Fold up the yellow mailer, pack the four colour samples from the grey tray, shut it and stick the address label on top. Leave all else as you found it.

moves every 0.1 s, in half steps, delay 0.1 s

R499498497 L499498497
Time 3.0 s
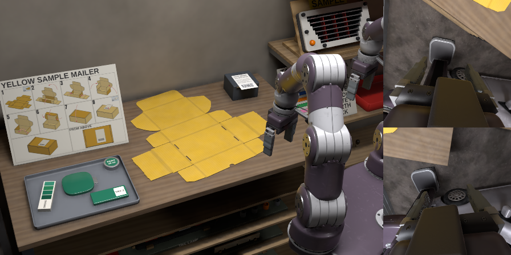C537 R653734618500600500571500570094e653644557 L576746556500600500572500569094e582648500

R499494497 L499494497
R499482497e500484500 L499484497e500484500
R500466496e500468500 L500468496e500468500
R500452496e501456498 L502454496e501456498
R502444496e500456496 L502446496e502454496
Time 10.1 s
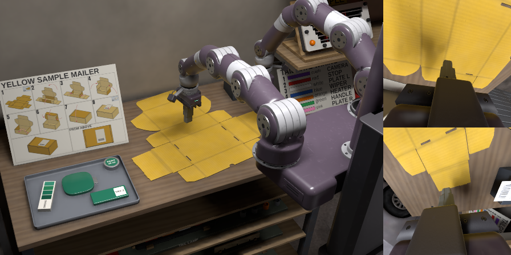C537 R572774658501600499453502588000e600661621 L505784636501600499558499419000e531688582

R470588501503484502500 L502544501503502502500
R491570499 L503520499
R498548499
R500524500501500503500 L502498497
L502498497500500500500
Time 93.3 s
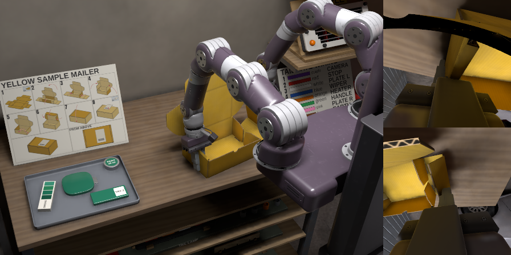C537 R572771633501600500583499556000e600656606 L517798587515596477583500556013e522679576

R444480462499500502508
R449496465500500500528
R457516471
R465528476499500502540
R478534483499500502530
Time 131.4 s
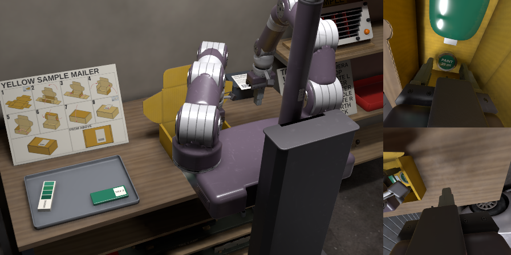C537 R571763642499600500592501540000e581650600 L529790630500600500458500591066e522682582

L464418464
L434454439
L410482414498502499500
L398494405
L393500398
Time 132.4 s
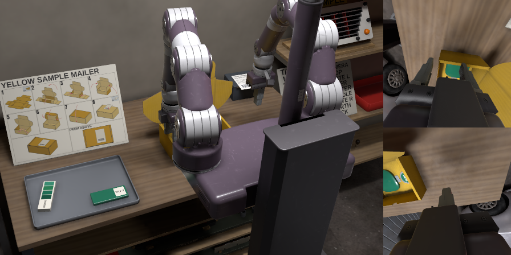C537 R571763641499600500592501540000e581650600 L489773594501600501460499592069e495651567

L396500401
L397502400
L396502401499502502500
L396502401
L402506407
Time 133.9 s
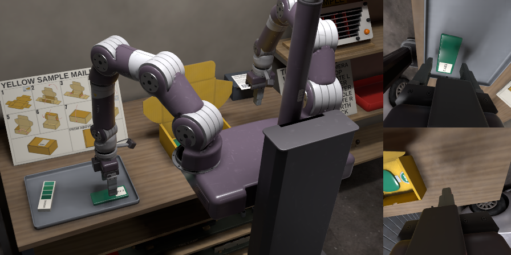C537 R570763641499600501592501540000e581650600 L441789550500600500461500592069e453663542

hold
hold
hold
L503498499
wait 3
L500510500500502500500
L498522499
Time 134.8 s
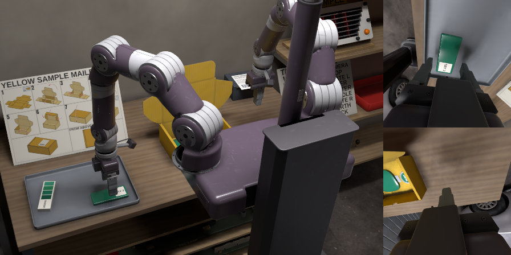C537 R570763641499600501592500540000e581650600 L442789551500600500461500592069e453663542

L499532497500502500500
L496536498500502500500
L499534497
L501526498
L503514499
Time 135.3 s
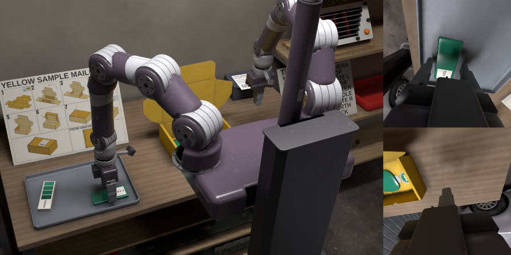C537 R570763641499600501592500540000e581650600 L441797551501600500462500593069e451671543

hold
hold
L503498499500500500460
L501498498500500500460
L501498498502500501460
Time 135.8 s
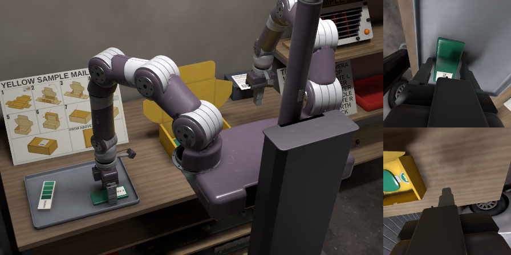C537 R570763641499600501592500540000e581650600 L441799551500600500462500593064e451673544

L501498498502500501490
L503498499500500500490
L501498498500500500490
hold
hold
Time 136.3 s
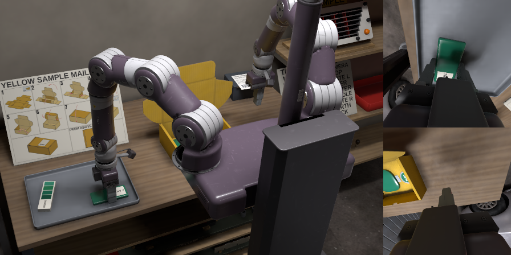C537 R570763641499600501592500540000e581650600 L441799551500600500463500593053e451673543

hold
L503498499
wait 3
L500484500
L500464500
L503434499
L503412497
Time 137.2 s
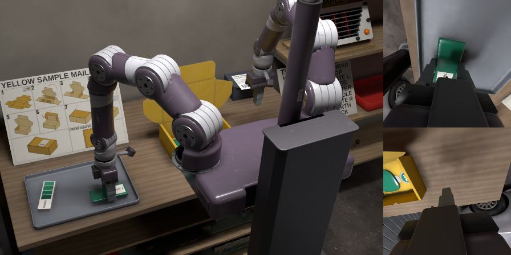C537 R570763641499600501592500540000e581650600 L441796551500600500463500593053e451670543

L508398502
L513398510
L530418531
L551446552
Re501500498 L572474573e554478556
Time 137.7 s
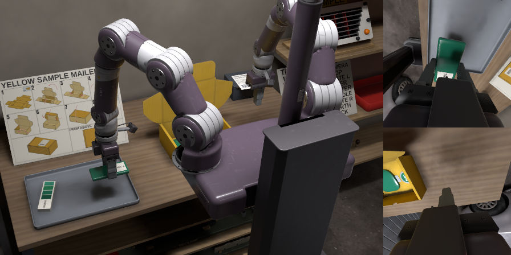C537 R570763641499600501592500540000e581650600 L444772554499600500463499593053e461648540

L587492588501498498500
L593502594
L593504594501498498500
L593502594501498498500
L594502596503498499500
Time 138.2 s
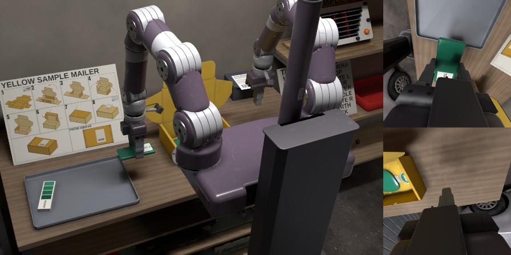C537 R570763642499600501592500540000e581650600 L465770576500600499461500592053e477646556

L594502596503498499500
L593502595
L593502595501498498500
L591502595
L587502588503498499500
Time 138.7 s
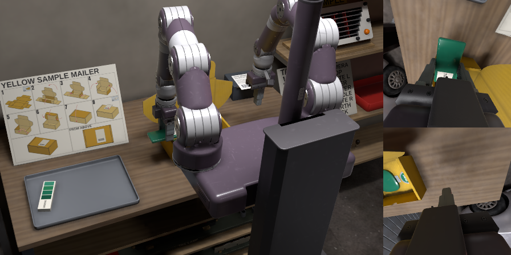C537 R571763642499600501592500540000e581650600 L489770601499600499460500592053e496651569

L579502578
L557502557
L536500536501498498500
L517500516
hold
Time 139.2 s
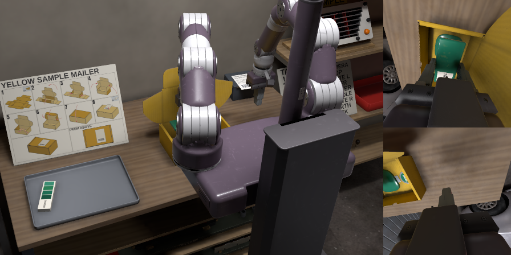C537 R571763642499600501592501540000e581650600 L506771619500600499459500591053e508659575

hold
hold
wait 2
L500498496
hold
hold
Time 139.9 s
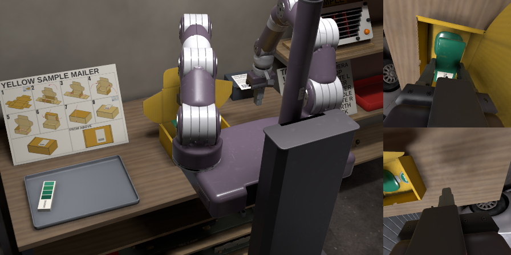C537 R571763642499600501592501540000e581650600 L507771619500600500458500591053e508659576

L499498497
hold
L499500497
L499512497
L500528496
L500552496
L499572497
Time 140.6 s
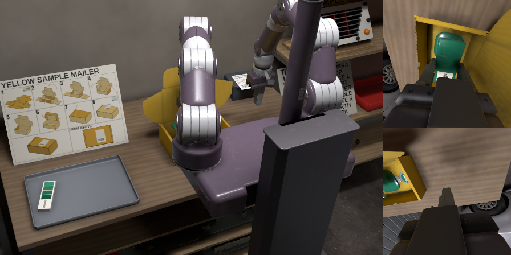C537 R571763641499600501592501540000e581650600 L507775619500600499458500591053e508661577

L499576497
L499566497
L501554498
L501542498
L501528498
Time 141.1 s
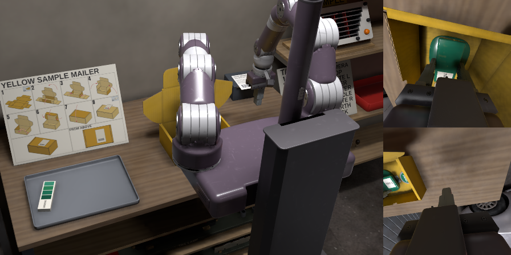C537 R571763642499600501592501540000e581650600 L507793619500600499458501591053e508676581

L499514497
hold
hold
hold
hold
L499500497500500500510
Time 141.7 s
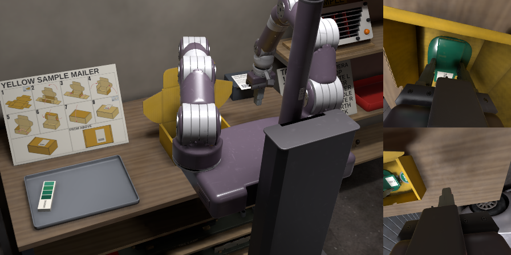C537 R571763641499600501592501540000e581650600 L507796619500600500458500591053e508679581

hold
L499490497
L499452497
L497412497
L493396492500504500500
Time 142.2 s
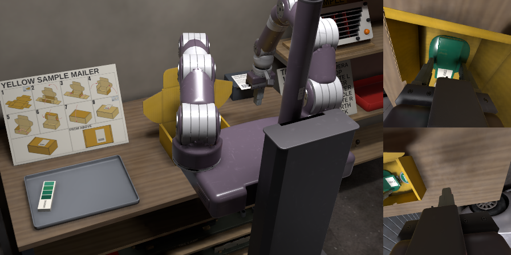C537 R571763642499600500592501540000e581650600 L507790619500600500458500591063e508676580

L479402484500510500500
L444434463500526500500
L409470440497542501500
L387492426497552501500
L379498422498556499500
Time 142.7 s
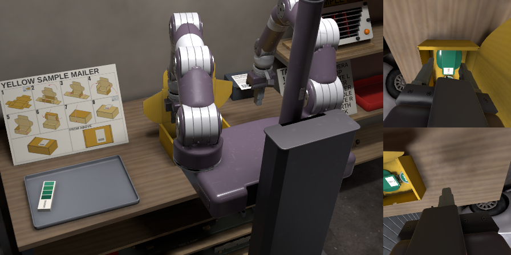C537 R571763642499600500592501540000e581650600 L493773611500600501480499598063e501657573

L378500420500558500500
L378500420499558502497
L380500421499558502500
L379500422499558502500
L378502422499558502500
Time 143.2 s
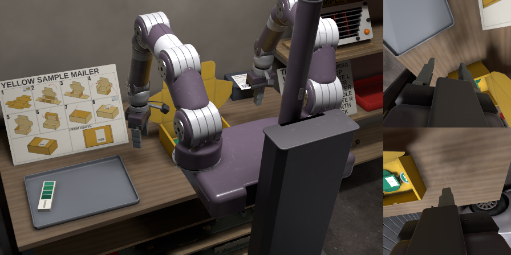C537 R571763641499600501592501540000e581650600 L461773591501600501531499595060e479654563

L378502420497558501500
L378502422499556502500
L379500422499556502497
L378500422499558502500
L379500422499558502500
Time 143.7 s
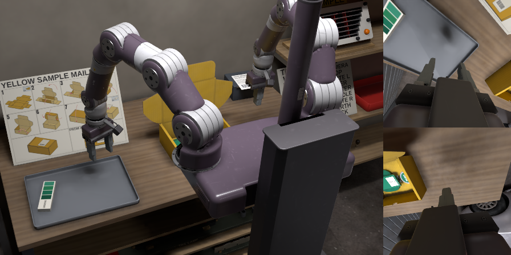C537 R570763641499600501592501540000e581650600 L429774572501600501574499567057e459657549

L379502422499558502500
L379502422499558502500
L387508426501554503500
L397516433500548504500
L426540451498534504500
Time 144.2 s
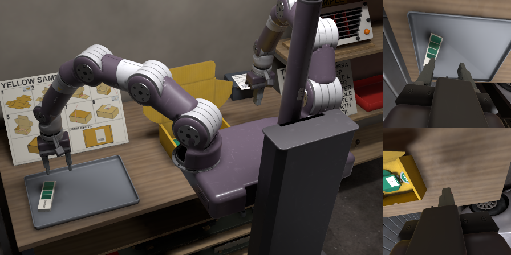C537 R570763641499600501592500540000e581650600 L399776553502600501597498523057e443666534

L458560472499520502500
L484560488499510502500
L495546496
L501524498
L503508497
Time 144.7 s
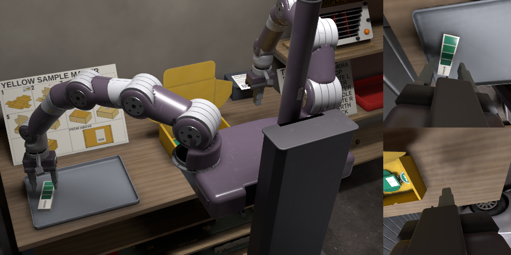C537 R570763641499600501592500540000e581650600 L390789547501600500600499509057e437682530

hold
hold
hold
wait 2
L504496500
L506496501
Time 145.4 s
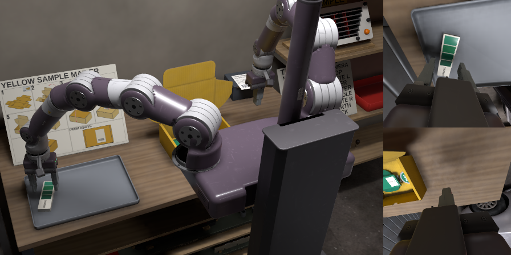C537 R570763641499600501592500540000e581650600 L390789547500600500600500509057e437683530

hold
hold
hold
L501508498
L501520498501502503500
L501530498
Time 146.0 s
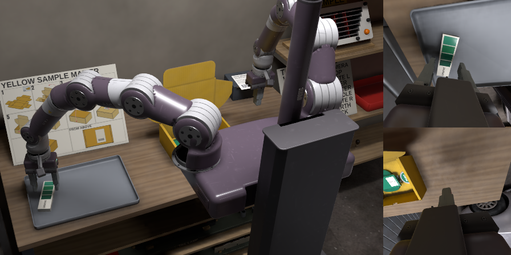C537 R570763641499600501592500540000e581650600 L390790547500600500600500509057e437684530

L500534500
L503532499500502500500
L503524499
L503512499
hold
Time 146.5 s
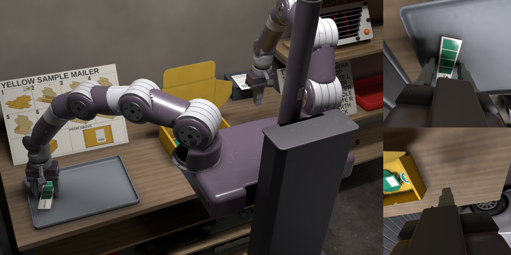C537 R570763641499600501592500540000e581650600 L390798547500600500600500508057e437691530

hold
L503498499500500500460
L503498499500500500460
L503498499500500500460
L503498499500500500490
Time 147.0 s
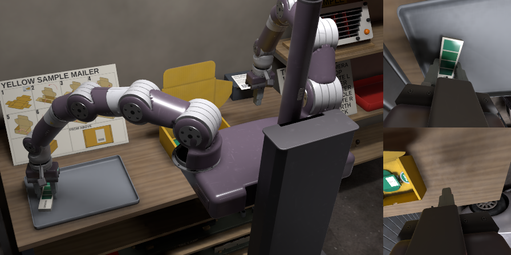C537 R570763641499600501592500540000e581650600 L390799547500600500600500508039e437692530

L503498499500500500490
L503498499500500500490
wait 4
L503480499
L503458499
L501424498
L504398500
L513386506500502500500
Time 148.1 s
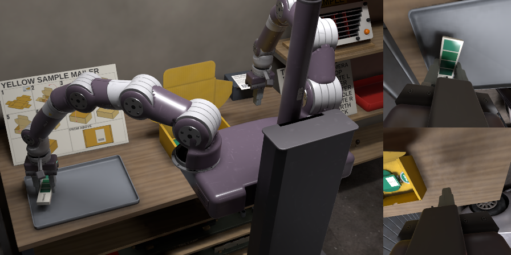C537 R570763641499600501592500540000e581650600 L390788547499600500600501508039e437684530

L529394513500508500500
L556424532498516499500
L585456550499524497500
L607482565499532497500
L619494572501536498500
